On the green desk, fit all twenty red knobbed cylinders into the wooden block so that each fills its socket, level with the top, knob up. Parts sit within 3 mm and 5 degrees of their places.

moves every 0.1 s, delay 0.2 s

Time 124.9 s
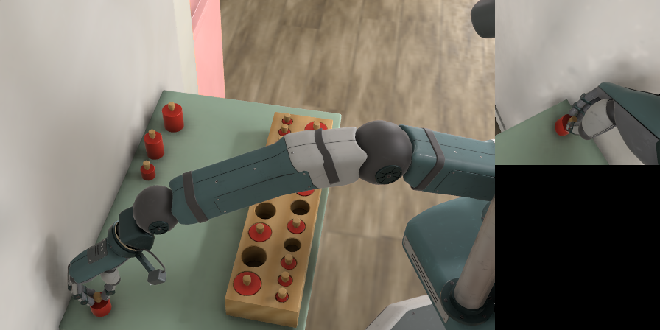C548 R426754404492600499401492485009t515534624i524560625m506557626e544688425

R501499500i499496501
R504493502i499495500
R509486505500501500500t500501500i499498500m500499500
R520481510t501506499i499498499m500497499
R530480515500502500500t501508498
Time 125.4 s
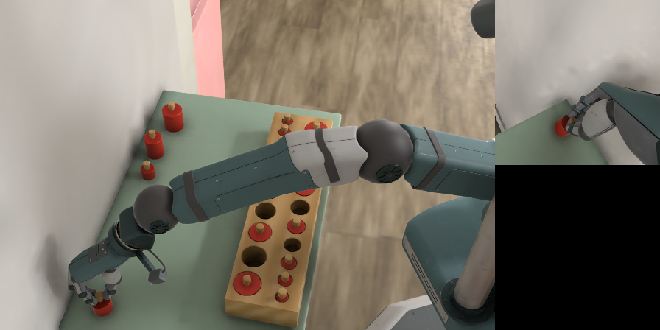C548 R426753405492600499401492485009t515533624i524555626m506558626e545687426

R540480519500502500500i500497498m500497498
R546482522500503500500t500507498i499496498m500497498
R548485523500503499500t500508498i499495498m500496498
R549486524500503499500t500509497i499495498
R549488525500503499500t501510497i499494498m500495499
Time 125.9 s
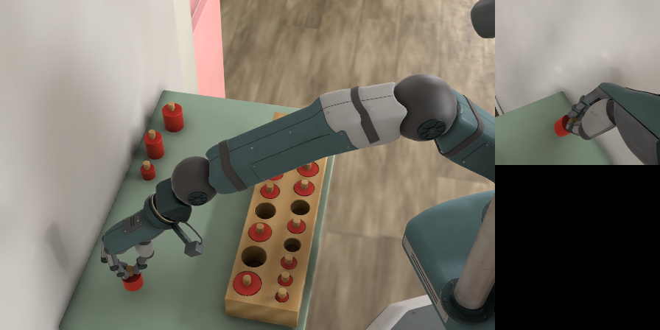C548 R446743414491600499401491490006t515535624i524555625m506557625e564662431

R550488525500503499500t501512496m500495498
R549488525500504499500
R549488525500504499500i498493498m499494497
R549489525500504499500
R549489525500504499500
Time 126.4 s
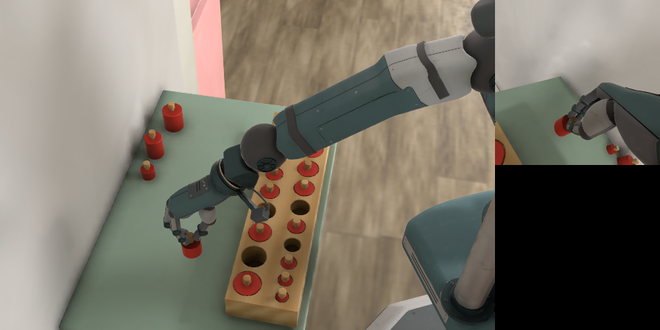C548 R470737425491600499401491495005t515535624i524554625m507556625e583649435

R549490526500505499500
R549491526500505499500
R549494526500506499500
R549497525500506499500
R544503523500506499500
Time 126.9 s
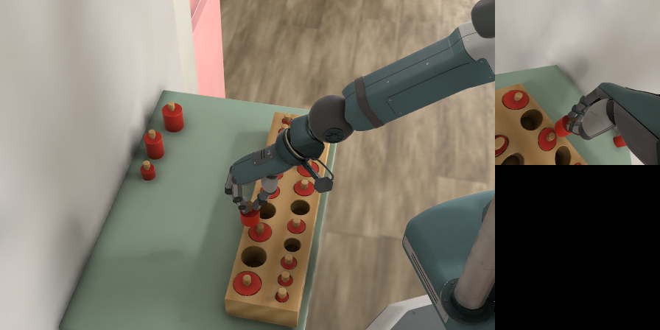C548 R499731439491600500401491505005t515535624i523554626m506556625e614641437

R537509521500506499500
R524514515500504499500
R513514508
R505510504t501510497i499495498m500495498
R501505503500500500500t501508498i499496498m500496499
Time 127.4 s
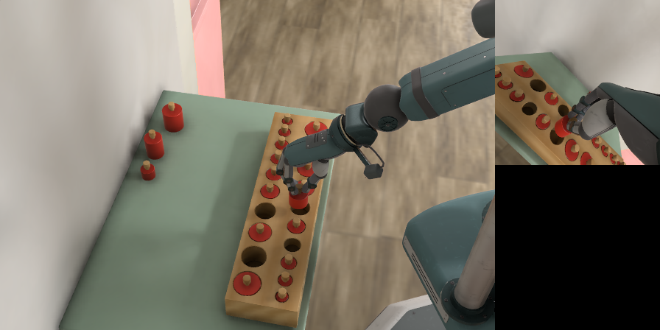C548 R518735448491600501402491515005t515535624i523554626m506556625e627641436

R500502502
R500501501500500500500
R500500500
hold
R500500500
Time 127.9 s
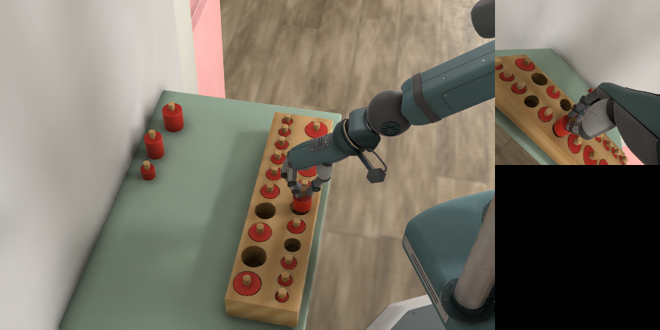C548 R518738449491600501402491515005t515535624i523554625m506556625e626641436

R499503500502498500500
R498506499503496500500
R498509499503497500500
R500511500
R500513500
R500514500500500500500
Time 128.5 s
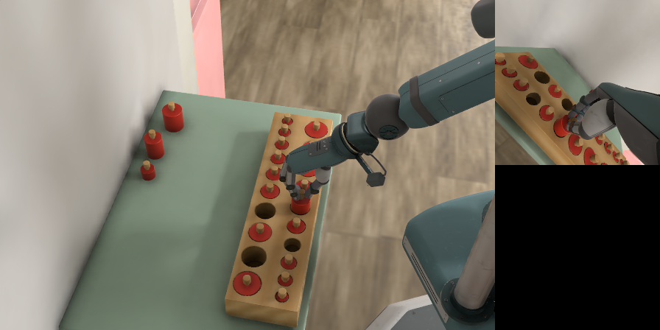C548 R518740448491600504401491511005t515535624i523555625m506556625e624641436

R500512500
R500508500t500507498i500497499m500497498
R501505500t500502500i500499500m500499500
R500503500t500499500i500501500m500501500
Rt500497500i500503500m500503500
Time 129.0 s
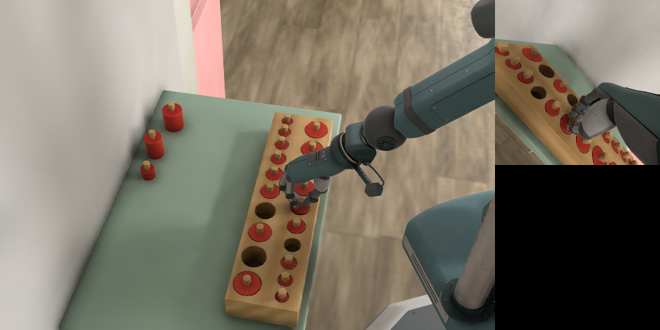C548 R518746448491600504401491511005t515535624i524555625m506556625e619641437

Rt500495500i500505500m500505500
Rt500492500i500511500m500509500
Rt500496500i500509500m500507500
Ri500505500m500504500
R500498500t500501500
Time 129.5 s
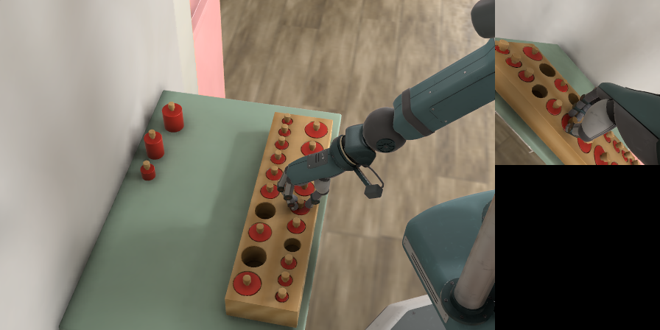C548 R518747448491600504401491511019t515529625i524562626m506563625e618641437

R499491500
R496483502
R487476506500501500500
R476474510500502500500
R465481515499503500500
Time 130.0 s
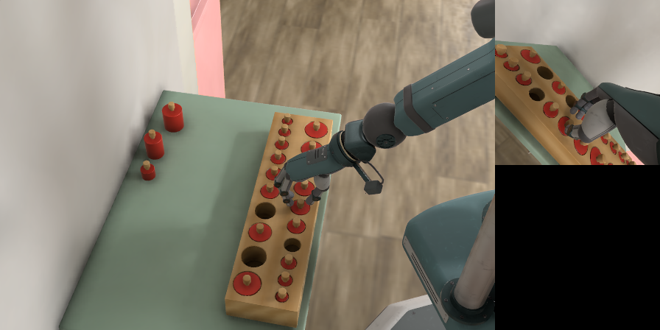C548 R516742449491599504401491511022t515528624i524565626m506565625e621641437

R458489519499504500500
R454497521499504500500
R453502521500503500500
R453507521500503500500
R453509521500503501500
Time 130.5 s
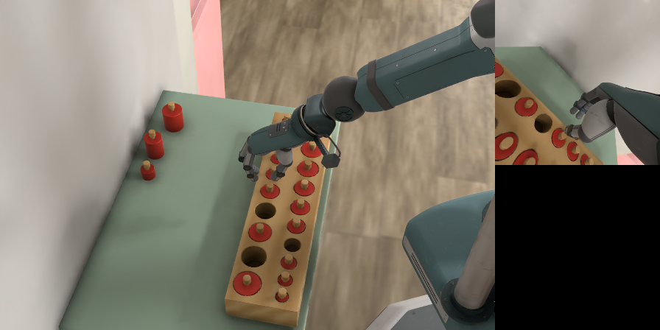C548 R498735457492600504402491517022t515529624i524565626m506565625e607642439

R454510521500503501500
R454511521500503501500
R454511521500503501500
R454511521500502501500
R454512521500502501500
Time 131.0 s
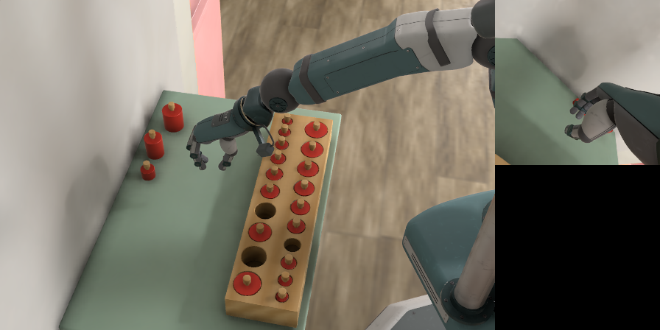C548 R471740469493600503403492522022t515529624i524565626m506565625e579652447

R455513520499502501500
R459512518499502501500
R464511516
R473509512500501501500
R482508508
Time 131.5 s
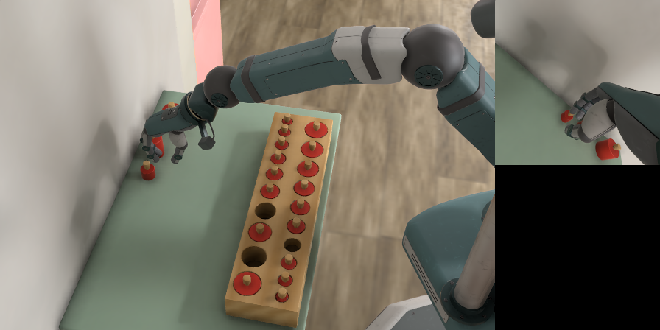C548 R450746479493600502404493526022t515529624i524565626m506565625e562665452

R491505505
R497503502
hold
R500500500
hold
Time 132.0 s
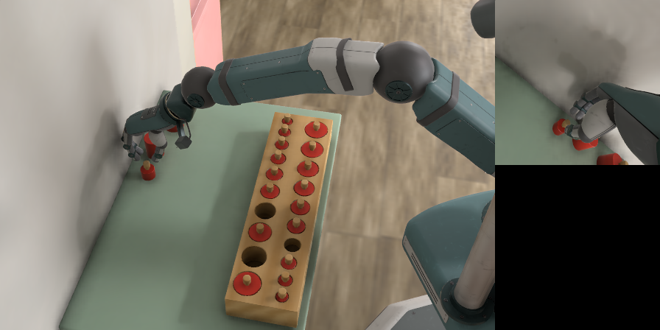C548 R441749483493600502404492527022t515529624i524565626m506565625e555673455

hold
R500509500t500506500i500495500m500495500
R500516500
R500516500i500494500m500495500
R501510500t500505500i500494500m500495500
R501505500t500505500i500494500m500495500
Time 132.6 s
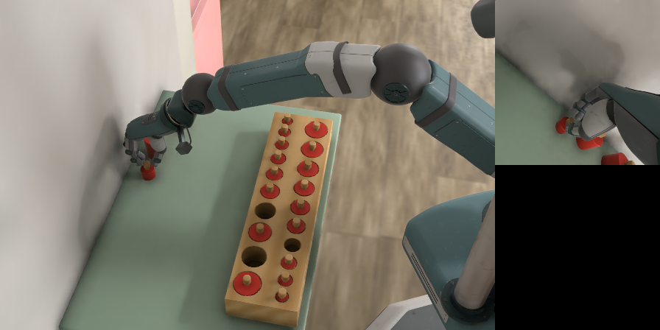C548 R441754483492600502404492527012t515534625i524560626m506561625e554675455

R500502500t500505500i500494500m500495500
Rt500503499i499498499m500499499
Rt501508497i499497498m500497498
Rt502513495i498495497m500495497
R501500500t502513495
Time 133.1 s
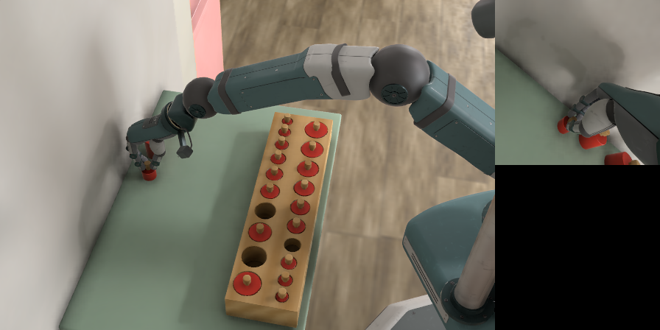C548 R441756483492600502404492527006t515536625i524557626m506558625e554675455

R504493497t501513496i499493498m500494498
R508486494m499494497
R517480487500499500500
R527479480500498500500
R536479474500497500500
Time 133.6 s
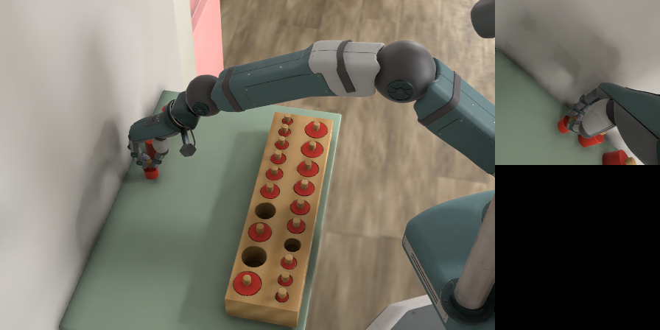C548 R444751480492600502404492526004t515537624i524556626m506557625e558670453

R541481470500496499500
R543483467500496499500
R543485467500496500500
R544486466500496499500
R544487466500495499500
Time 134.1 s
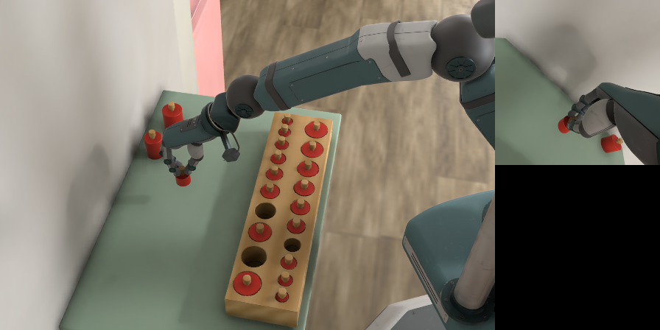C548 R465741464491600502402491520004t515537624i524556626m506557625e577653445

R544487466500495499500
R544487466499495499500
R544488465499494499500
R544489465500493499500
R544492465500493499500
